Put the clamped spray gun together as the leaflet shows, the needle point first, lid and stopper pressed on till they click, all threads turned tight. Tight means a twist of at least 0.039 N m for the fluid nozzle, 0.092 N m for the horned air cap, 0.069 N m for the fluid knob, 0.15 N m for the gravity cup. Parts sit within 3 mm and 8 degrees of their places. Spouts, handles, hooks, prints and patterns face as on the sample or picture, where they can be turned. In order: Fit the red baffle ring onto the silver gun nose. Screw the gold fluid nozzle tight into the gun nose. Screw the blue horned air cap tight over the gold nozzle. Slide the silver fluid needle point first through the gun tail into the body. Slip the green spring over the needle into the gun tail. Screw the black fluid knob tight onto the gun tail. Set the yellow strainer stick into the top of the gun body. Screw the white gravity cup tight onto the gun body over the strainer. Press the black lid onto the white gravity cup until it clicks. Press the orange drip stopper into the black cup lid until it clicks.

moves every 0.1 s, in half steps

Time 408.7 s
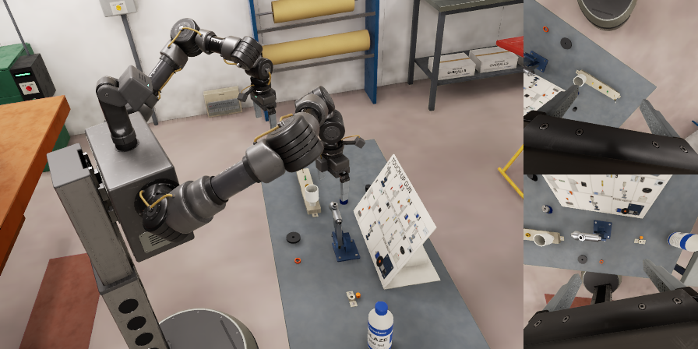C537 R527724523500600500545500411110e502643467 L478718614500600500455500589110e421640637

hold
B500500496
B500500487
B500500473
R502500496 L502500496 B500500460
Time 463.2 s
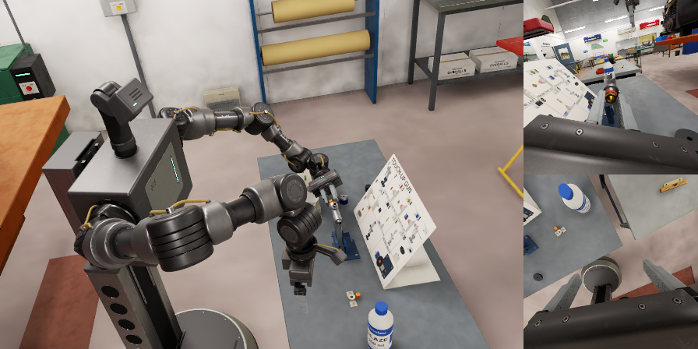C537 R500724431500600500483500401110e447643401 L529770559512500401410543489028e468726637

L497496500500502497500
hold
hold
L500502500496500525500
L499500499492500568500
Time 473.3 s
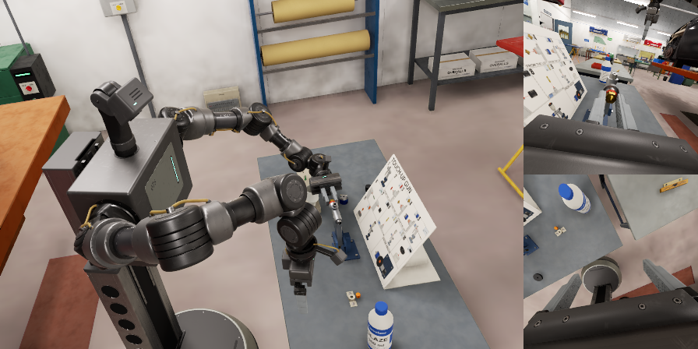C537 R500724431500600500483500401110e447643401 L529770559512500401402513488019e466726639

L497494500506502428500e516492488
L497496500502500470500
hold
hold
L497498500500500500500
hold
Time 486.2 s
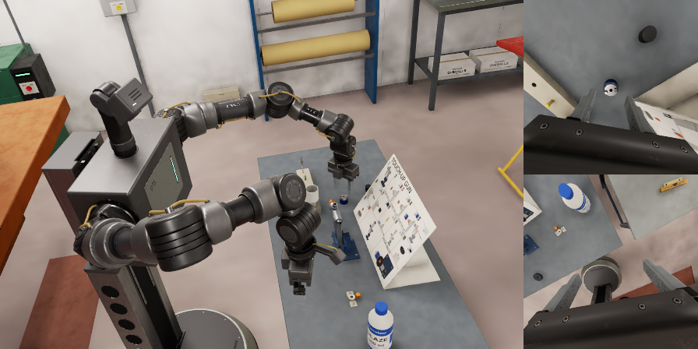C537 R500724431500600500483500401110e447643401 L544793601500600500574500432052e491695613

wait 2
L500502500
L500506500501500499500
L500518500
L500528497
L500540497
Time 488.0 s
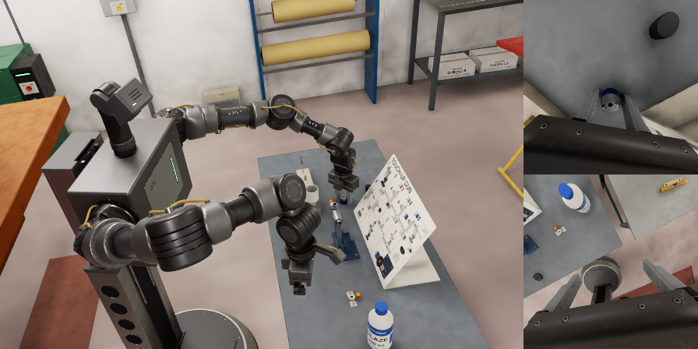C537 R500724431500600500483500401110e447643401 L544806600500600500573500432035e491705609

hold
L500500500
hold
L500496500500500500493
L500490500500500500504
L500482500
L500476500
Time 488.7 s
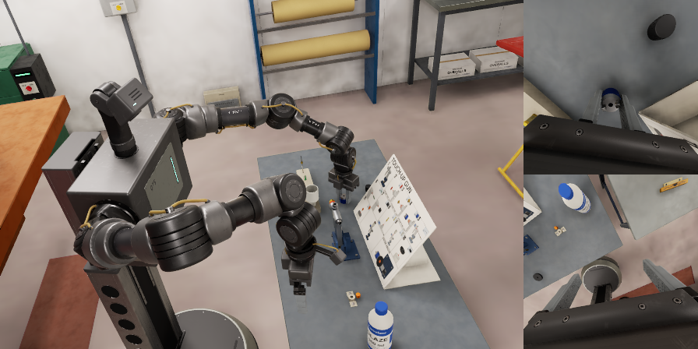C537 R500724431500600500483500401110e447643401 L544805600500600500574500432031e491704610

L500478500
L500484500
L499492499
hold
hold
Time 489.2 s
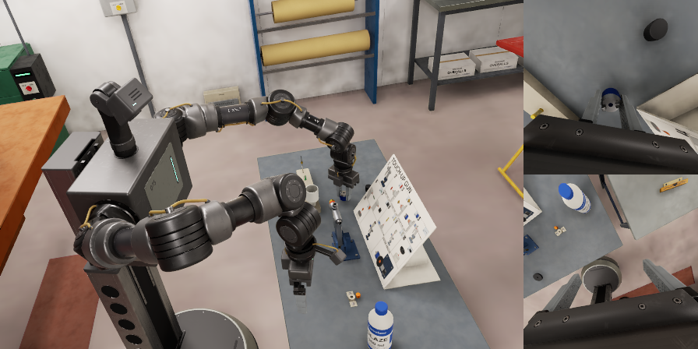C537 R500724431500600500483500401110e447643401 L544802600500600500573500432031e491701611

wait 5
L496494496496504498500
L493488490490506498500
L489482486483510497500
L488480481477514497500e485482545
L486478480472518496500e476482550
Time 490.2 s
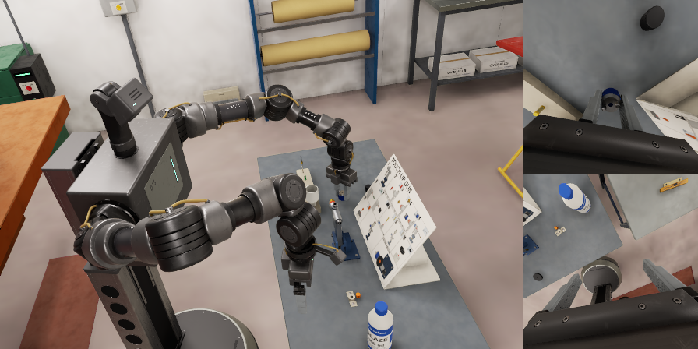C537 R500724431500600500483500401110e447643401 L542799598502600491569492428031e488699618

L487478477469520493500e474490554
L485478476466520491500e470496559
L487478474465522489500
L489480477465520489500
L489480477466520488500
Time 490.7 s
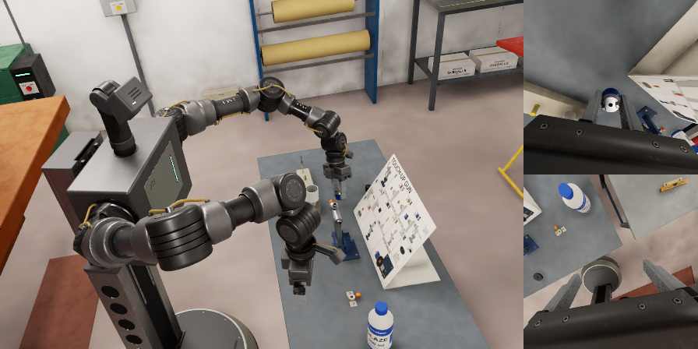C537 R500724431500600500484500401110e447643401 L539794592505593463554466423031e482698630

L491480479468520486500
L491480479466520485500
L489482480466518485500
L491480481465518483500
L491480481467516482500
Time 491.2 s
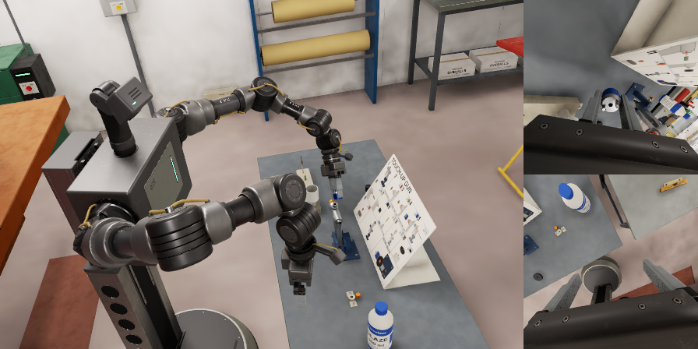C537 R500724431500600500483500401110e447643401 L537789586507578438535439429031e475701639

L493480481468516481500
L492480480468514481500
L492480480467514479500
L492478480467512479500
L491478479467512476500
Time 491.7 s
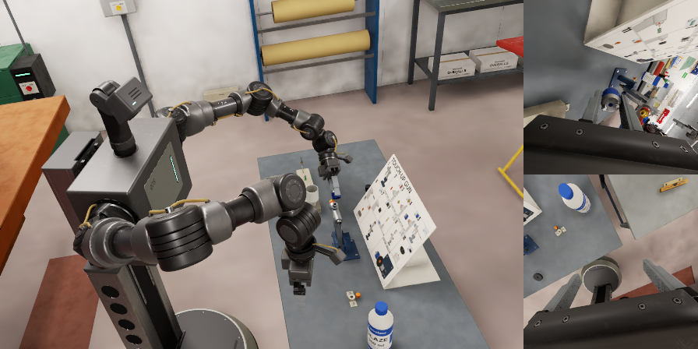C537 R500724431500600500483500401110e447643401 L535784582510556418515418445031e469708643

L489476477467512476500
L487476477467510476500
L487474477467508476500
L485474476468506475500
L487474474468506475500
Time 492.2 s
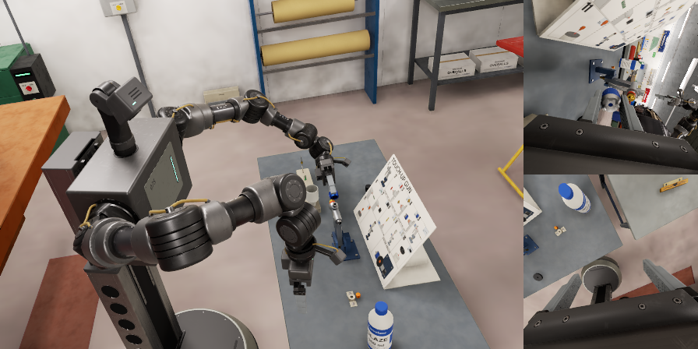C537 R500724431500600500483500401110e447643401 L532778576511529405492405470031e464717645

L485474473468506475500
L485474473470504476500
L485474476474502481500
L488478476479500484500
L489482474485500490500
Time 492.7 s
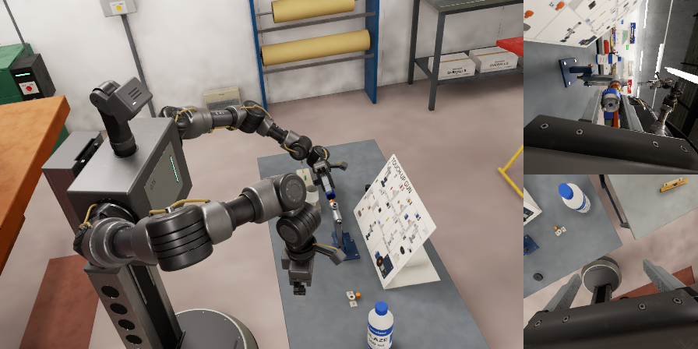C537 R500724431500600500483500401110e447643401 L529772570512505401474404492031e460727644

L495490474492500494500
L499496476
hold
hold
L500500500
hold
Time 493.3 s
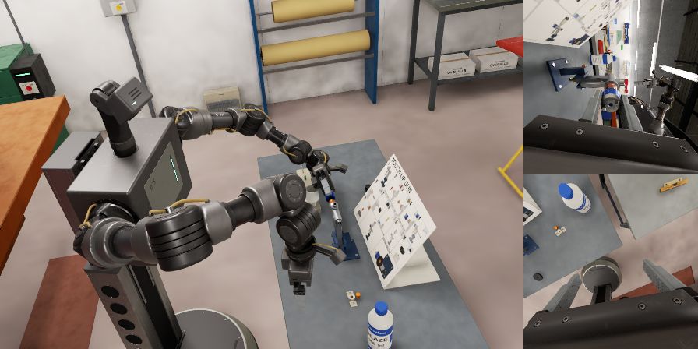C537 R500724431500600500483500401110e447643401 L528770565512501401471404496031e460729643

hold
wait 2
L500498497
L500498494499500501500
L502498490
L500500489499502501500
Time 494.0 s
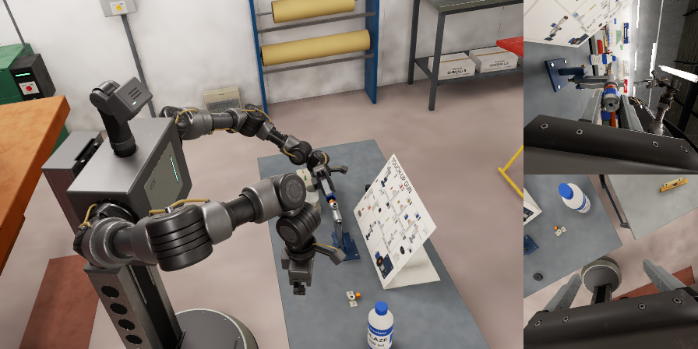C537 R500724431500600500483500401110e447643401 L529770564512500401472404497031e460730642

L502498487499502501500
L500500489
L502500490
L500500489
L500498489
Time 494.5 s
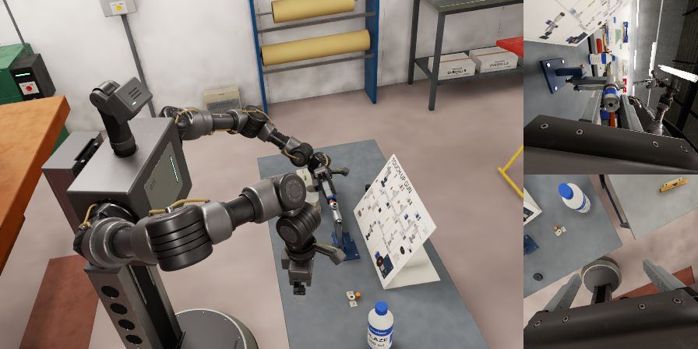C537 R500724431500600500483500401110e447643401 L529770561511500401473404497031e461730641

L500500489
L502500490
L500500489
L500498489
L500500489
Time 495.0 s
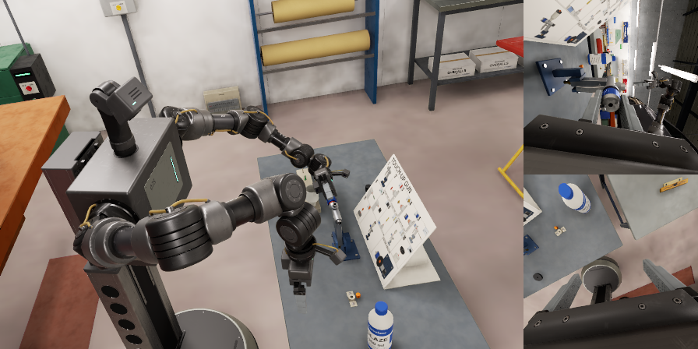C537 R500724431500600500483500401110e447643401 L529770558511500401473404497031e462731640

L500500489
L500500489
L502500490
L500500500
hold
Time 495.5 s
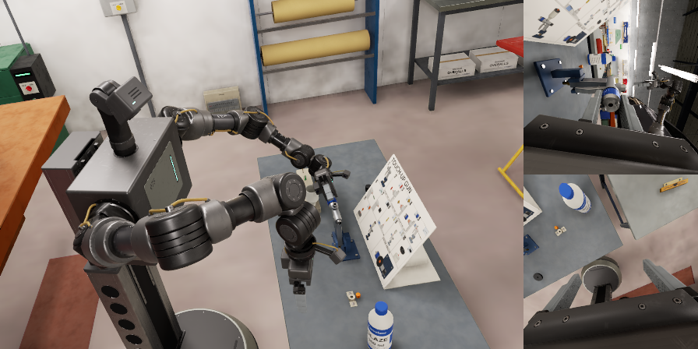C537 R500724431500600500484500401110e447643401 L529770557511500401473404497031e463731640

hold
hold
hold
hold
L500500500504500458500
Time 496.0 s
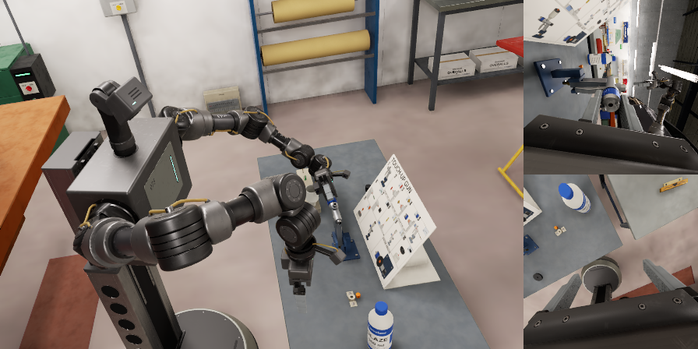C537 R500724431500600500483500401110e447643401 L529770557511500401471404497031e462731640

L500500500508500415500
L500500500512500393500
L500500500512500390500
L500500500512500387500
L500500500512500387500
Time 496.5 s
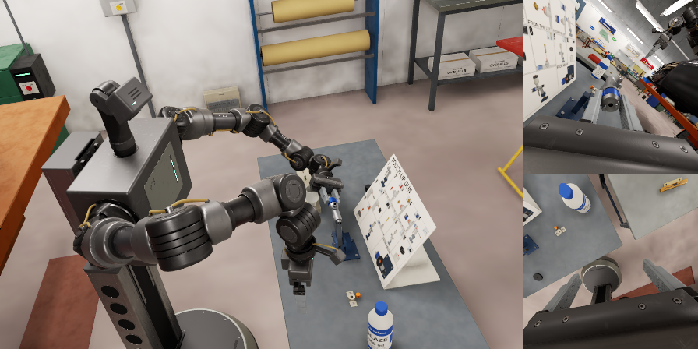C537 R500724431500600500483500401110e447643401 L529770557511500401407466490031e465728639

L500500500512500390500
L500500500510500391500
L500500500510500408500
L500500500508500429510
L500500500504500461509
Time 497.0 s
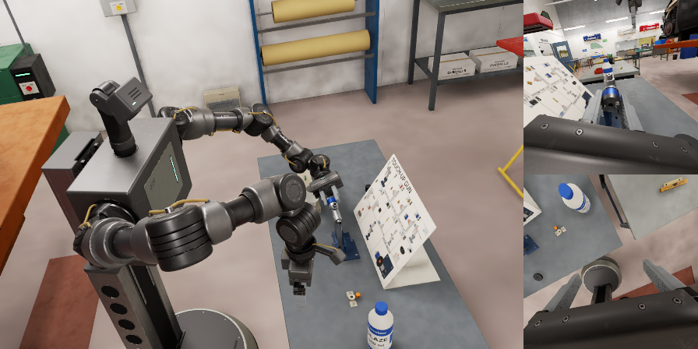C537 R500724431500600500483500401110e447643401 L529770557511500401409541490038e468727637

L500500500500500483500
hold
L499500499500500508500
L500500500494500547500
L500498500490500589500
